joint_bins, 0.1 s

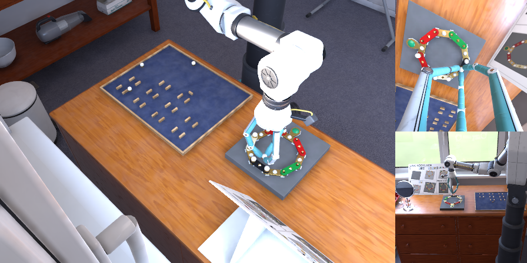R joints 27 25 -18 79 30 -100 85, 574 -372 74, -1 0 -100, 27 -96 0, 8, tips 0 -10 199, 10 5 199, -9 5 200. Torso joints 548. Base. Camera 998 -736 837, -58 24 -78, 42 91 -3

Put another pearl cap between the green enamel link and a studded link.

133 125 125 119 127 132 128 0 128 128 128 128 128 128 128 128 128 128 128 128 128
